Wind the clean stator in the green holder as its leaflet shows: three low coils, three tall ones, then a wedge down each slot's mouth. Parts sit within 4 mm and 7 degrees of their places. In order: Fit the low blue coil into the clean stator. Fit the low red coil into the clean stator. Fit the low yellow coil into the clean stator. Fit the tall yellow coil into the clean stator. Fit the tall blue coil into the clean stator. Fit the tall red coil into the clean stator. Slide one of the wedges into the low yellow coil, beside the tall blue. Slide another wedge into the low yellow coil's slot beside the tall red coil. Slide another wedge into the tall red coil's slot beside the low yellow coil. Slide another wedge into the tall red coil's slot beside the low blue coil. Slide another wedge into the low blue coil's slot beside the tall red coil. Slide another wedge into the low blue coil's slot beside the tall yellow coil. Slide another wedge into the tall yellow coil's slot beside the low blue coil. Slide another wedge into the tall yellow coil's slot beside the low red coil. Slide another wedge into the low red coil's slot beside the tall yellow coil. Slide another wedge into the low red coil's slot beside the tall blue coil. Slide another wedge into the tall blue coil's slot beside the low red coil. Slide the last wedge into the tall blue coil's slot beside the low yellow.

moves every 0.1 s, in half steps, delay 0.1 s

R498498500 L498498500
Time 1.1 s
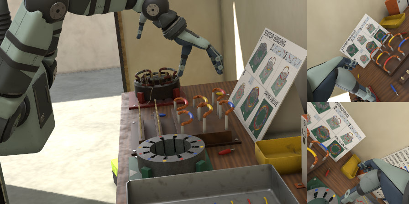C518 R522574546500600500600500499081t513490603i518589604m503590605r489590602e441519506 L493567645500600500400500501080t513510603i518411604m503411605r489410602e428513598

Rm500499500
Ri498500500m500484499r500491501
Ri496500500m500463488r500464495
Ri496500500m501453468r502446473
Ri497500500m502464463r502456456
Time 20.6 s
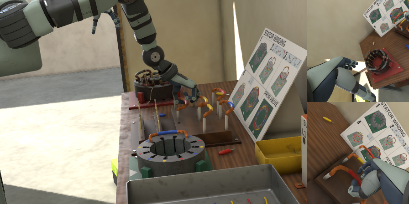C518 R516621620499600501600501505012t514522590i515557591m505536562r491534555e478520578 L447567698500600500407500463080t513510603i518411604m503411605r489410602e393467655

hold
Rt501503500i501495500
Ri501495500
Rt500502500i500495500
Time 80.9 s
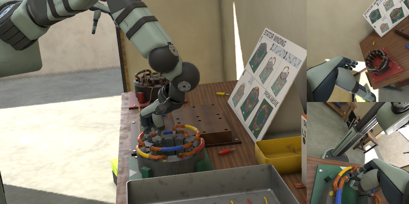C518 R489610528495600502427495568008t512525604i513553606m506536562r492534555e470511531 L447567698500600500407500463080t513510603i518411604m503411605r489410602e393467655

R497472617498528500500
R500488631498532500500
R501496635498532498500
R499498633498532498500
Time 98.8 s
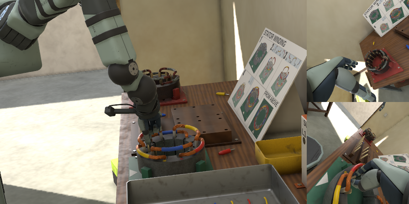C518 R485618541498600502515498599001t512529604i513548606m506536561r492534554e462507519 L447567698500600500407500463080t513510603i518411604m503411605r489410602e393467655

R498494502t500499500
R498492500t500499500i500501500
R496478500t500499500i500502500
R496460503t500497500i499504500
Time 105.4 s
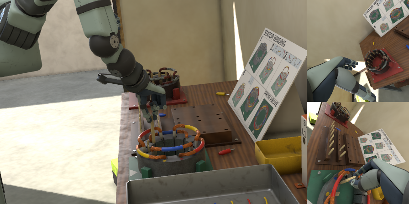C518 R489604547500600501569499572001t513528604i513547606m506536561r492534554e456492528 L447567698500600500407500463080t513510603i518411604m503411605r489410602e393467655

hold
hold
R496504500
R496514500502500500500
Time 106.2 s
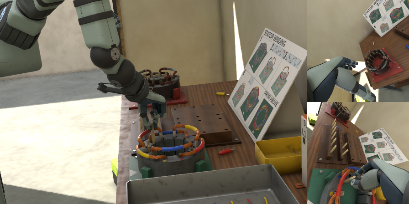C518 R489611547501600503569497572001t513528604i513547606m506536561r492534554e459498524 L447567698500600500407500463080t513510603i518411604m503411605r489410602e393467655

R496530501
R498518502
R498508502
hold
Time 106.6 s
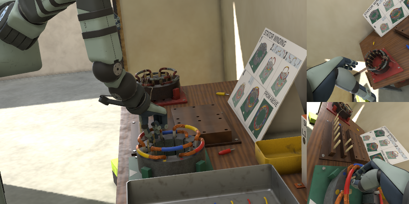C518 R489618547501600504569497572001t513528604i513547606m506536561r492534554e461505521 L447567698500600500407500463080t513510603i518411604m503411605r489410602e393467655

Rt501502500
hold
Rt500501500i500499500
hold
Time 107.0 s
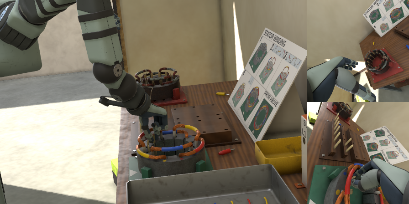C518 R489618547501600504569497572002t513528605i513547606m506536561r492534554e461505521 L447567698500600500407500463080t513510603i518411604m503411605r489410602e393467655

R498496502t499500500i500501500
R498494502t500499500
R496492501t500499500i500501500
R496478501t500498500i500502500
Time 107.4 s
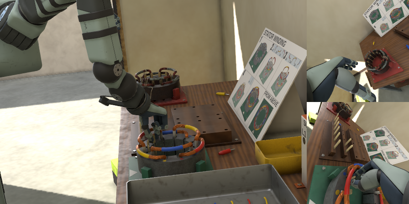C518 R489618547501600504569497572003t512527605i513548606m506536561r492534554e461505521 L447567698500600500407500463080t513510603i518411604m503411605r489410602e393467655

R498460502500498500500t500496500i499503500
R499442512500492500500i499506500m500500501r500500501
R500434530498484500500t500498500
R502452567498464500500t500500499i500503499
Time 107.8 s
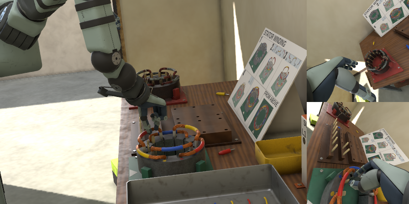C518 R489610548501600504567496574007t512524605i513551606m506536561r492534554e459497525 L447567698500600500407500463080t513510603i518411604m503411605r489410602e393467655

R506472599498444502500
R507488618496434501500t500501500
R509500622496430500500
R506518612498436500500
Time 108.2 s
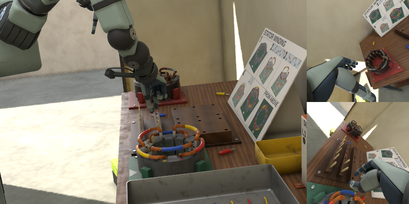C518 R491602568500600501535499594009t512524604i513554605m506536562r492534555e462492540 L447567698500600500407500463080t513510603i518411604m503411605r489410602e393467655

R504534595498446500500
R500550561500466500500
R498556530500484500500
R497550508
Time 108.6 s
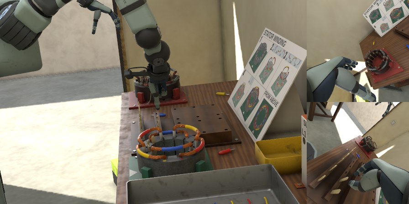C518 R493610587499600499496501600008t512525605i513554605m506536562r492534555e471500554 L447567698500600500407500463080t513510603i518411604m503411605r489410602e393467655

R498536500
R498520500
R498508502
R498502500500500500500
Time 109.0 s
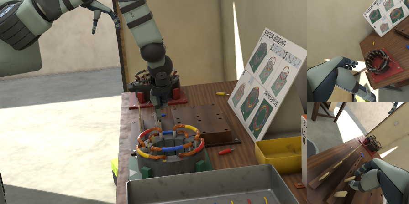C518 R493618589499600499494501600008t512525605i513554605m506536562r492534555e475507556 L447567698500600500407500463080t513510603i518411604m503411605r489410602e392467655

hold
hold
hold
Rt500504500i500498500
Rt500506500i500496500
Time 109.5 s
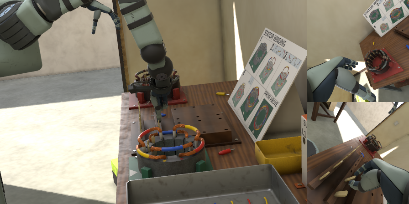C518 R493619588499600499494501600008t512525605i513554605m506536562r492534555e475507556 L447567698500600500407500463080t513510603i518411604m503411605r489410602e392467655

hold
Rt500505500i500496500
Rt500505500i500496501
Rt500501500i500499500
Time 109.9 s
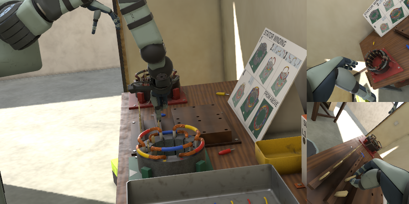C518 R493619588499600499494501600000t513530605i513550605m506536562r492534555e475507556 L447567698500600500407500463080t513510603i518411604m503411605r489410602e392467655

Rt500501499
Rm500500499r500500499
R498490502
R498476502
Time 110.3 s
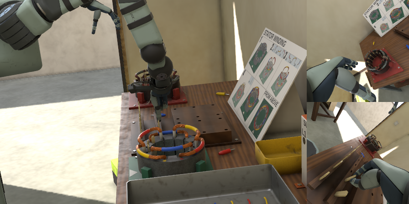C518 R493619588499600499494501600000t512531604i513550606m506536562r492534555e475507556 L447567698500600500407500463080t513510603i518411604m503411605r489410602e392467655

R496462500
R496454500
R498440500
R500424500
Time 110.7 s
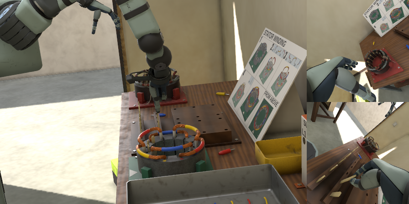C518 R493612589499600499494501600000t512531604i513550606m506536561r492534554e472501556 L447567698500600500407500463080t513510603i518411604m503411605r489410602e392467655

R499418492500508500500
R499422478500522500500
R502438454500544500500
R505464426500568500500
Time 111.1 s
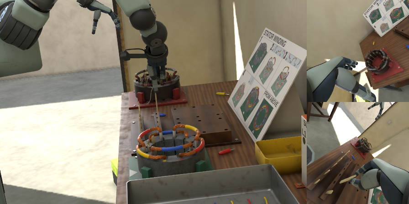C518 R493593585500600499506501600000t512531604i513550606m506536561r492534554e463488552 L447567698500600500407500463080t513510603i518411604m503411605r489410602e392467655

R507484408502586500500
R508496404502590498500
R508500406500590498500
R505500408500588500500e480486496
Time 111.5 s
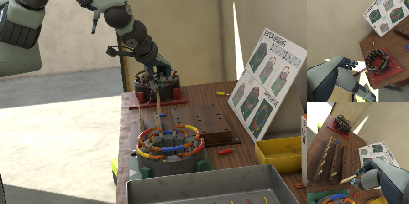C518 R495590565500600501565499576000t512531604i513550606m506536561r492534554e452481541 L447567698500600500407500463080t513510603i518411604m503411605r489410602e393467655

R504508420500580500500e501494520
R503522444498562500500
R500534470498538500500
R497538492500516498500
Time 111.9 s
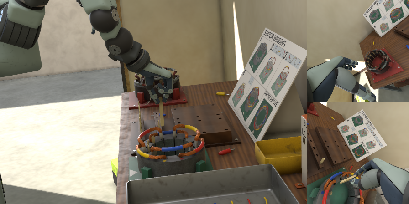C518 R496594550500600502595499532000t512531604i513550606m506536561r492534554e452481542 L447567698500600500407500463080t513510603i518411604m503411605r489410602e393467655

R494532501500504500500
R496516503
R496506503
hold
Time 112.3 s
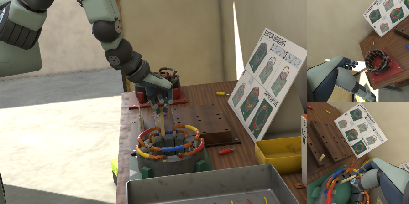C518 R496600550500600502596499528000t512531604i513550606m506536561r492534554e456485540 L447567698500600500407500463080t513510603i518411604m503411605r489410602e393467655

hold
hold
hold
R498502504
R497506508500502498500
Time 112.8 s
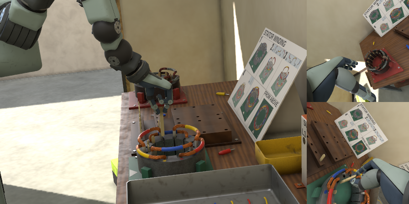C518 R495600550500600502596499528000t512531604i513550606m506536561r492534554e457486540 L447567698500600500407500463080t513510603i518411604m503411605r489410602e393467655

R495508507
R495504505500500500500
R498504502
R498506500
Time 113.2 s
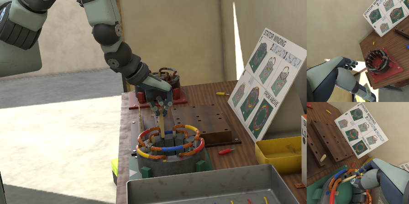C518 R495602551501600502596499528000t512531604i513550606m506536561r492534554e458487540 L447567698500600500407500463080t513510603i518411604m503411605r489410602e393467655

R500508500
R500508500
R498508500
R498506502
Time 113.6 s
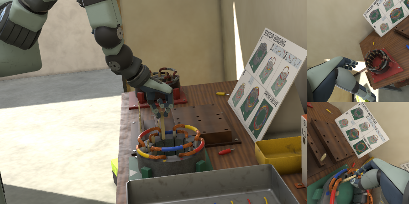C518 R496603551501600502596499528000t512531604i513550606m506536561r492534554e460489539 L447567698500600500407500463080t513510603i518411604m503411605r489410602e393467655

R498504502
hold
hold
hold
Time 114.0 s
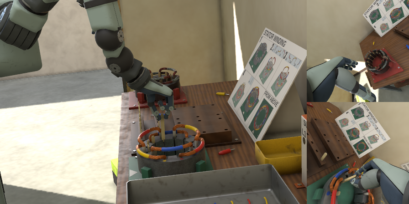C518 R496605551501600502596499528000t512531604i513550606m506536561r492534554e460490539 L447567698500600500407500463080t513510603i518411604m503411605r489410602e393467655

R496504500500500498500
R494514499500500496500
R492526499503500494500
R494536499503500494500
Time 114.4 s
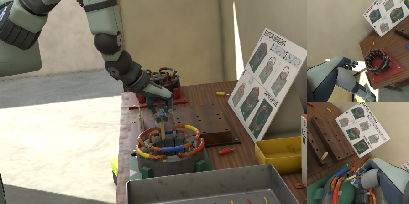C518 R495606551502600502596498528000t512531604i513550606m506536561r492534554e461492537 L447567698500600500407500463080t513510603i518411604m503411605r489410602e393467655

R496540500
R496540501
R496530501
R498520502
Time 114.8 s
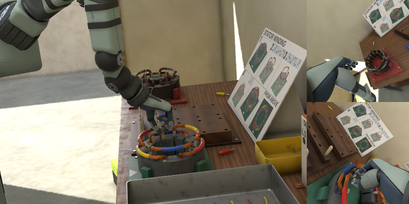C518 R495616551504600503596495528000t512531604i513550606m506536561r492534554e466501532 L447567698500600500407500463080t513510603i518411604m503411605r489410602e393467655

hold
hold
hold
hold
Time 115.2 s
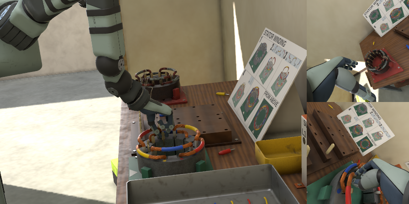C518 R495618551504600503596495528000t512531604i513550606m506536561r492534554e467504531 L447567698500600500407500463080t513510603i518411604m503411605r489410602e393467655

Rt500501500i500499500
R498496500t500499500i500501500
R498492500
R496478501t500498500i500502500
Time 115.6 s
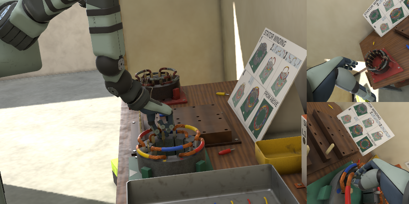C518 R495618551504600503596495528001t512530604i513551606m506536561r492534554e467504531 L447567698500600500407500463080t513510603i518411604m503411605r489410602e393467655

R496460503t500498500i500502500
R497444508500492500500t500496500i499503500
R496434516500478500500t500496500m500500501r500500501
R496448534498454500500i500501500
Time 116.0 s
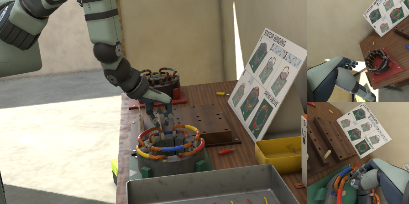C518 R495608552504600503594495532005t512527604i513553606m506536561r492534554e463496533 L447567698500600500407500463080t513510603i518411604m503411605r489410602e393467655

R496470550496432501500
R495488558496420501500
R495496560498416502500
R494498562498414502500
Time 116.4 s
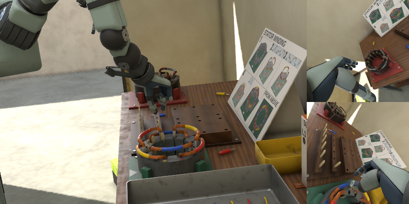C518 R494603561502600502572497570008t512525604i513554606m506537562r492534555e460490538 L447567698500600500407500463080t513510603i518411604m503411605r489410602e393467655

R494502562498416502500
R491516557498422504500
R492534551498430502500
R496550534498454500500
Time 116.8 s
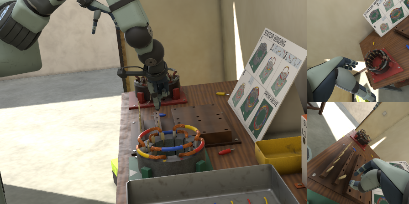C518 R493604574500600500517500599008t512525604i513554606m506537562r492534555e466494546 L447567698500600500407500463080t513510603i518411604m503411605r489410602e393467655

R496558516500480500500
R495550505500494500500
R496534501
R498518500
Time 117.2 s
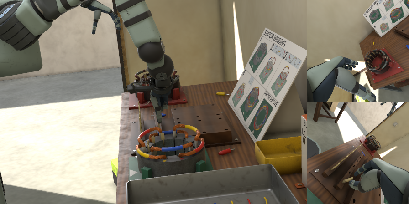C518 R493616579499600499494501600008t512525604i513554606m506537562r492534555e474505551 L448567698500600500407500463080t513510603i518411604m503411605r489410602e392467655

R498510500500500500500
hold
hold
hold
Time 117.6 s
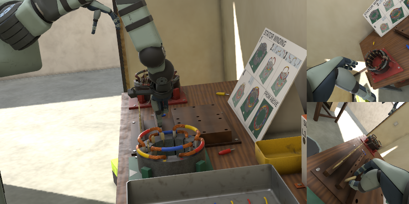C518 R493619579499600499494501600008t512525604i513554606m506537562r492534555e475508551 L447567698500600500407500463080t513510603i518411604m503411605r489410602e392467655

Rt500504500i500496500
Rt500505500i500494500
Rt500505500
Rt501505500i501494500
Rt501502500
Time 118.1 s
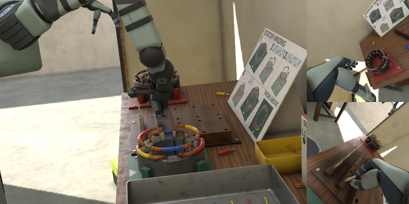C518 R493619579499600499494501600002t512529605i513549606m506537562r492534555e475508551 L447567698500600500407500463080t513510603i518411604m503411605r489410602e392467655

Rt500501499i500497499
R498490502m499500499r500500499
R498478502i500499499
R496466500
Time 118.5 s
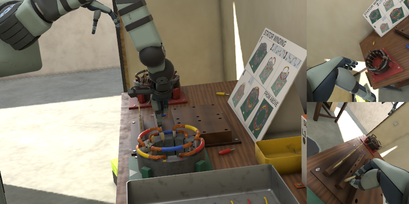C518 R493619579499600499494501600001t512529605i513547606m506537562r492534555e475507551 L447567698500600500407500463080t513510603i518411604m503411605r489410602e392467655

R496456500
R498446500
R498436502
R498426498500506500500
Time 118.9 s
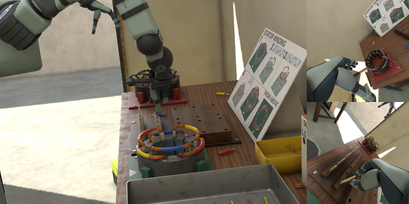C518 R493609579500600499494501600001t512529604i513548606m505537562r492534554e471500551 L447567698500600500407500463080t513510603i518411604m503411605r489410602e392467655

R499420492500514500500
R504432480500532500500
R508454467500560500500
R511476457500578500500
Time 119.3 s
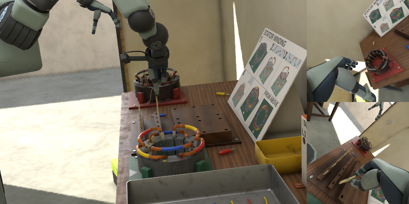C518 R493595577500600499502501600001t512529604i513548606m505537562r492534554e461487549 L447567698500600500407500463080t513510603i518411604m503411605r489410602e392467655

R512490453500582500500
R514498451500584498500
R514500453500584498500
R512500453500586500500m500500499
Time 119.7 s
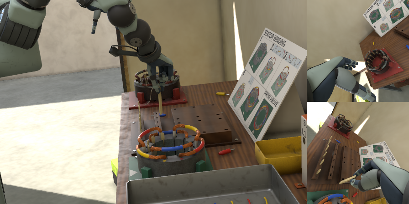C518 R496590568499600500557500582001t512529604i513548606m505537562r492534554e454481544 L447567698500600500407500463080t513510603i518411604m503411605r489410602e393467655

R512498453500586500500
R512498451498586498500
R512498453498584498500
R511508463500574498500
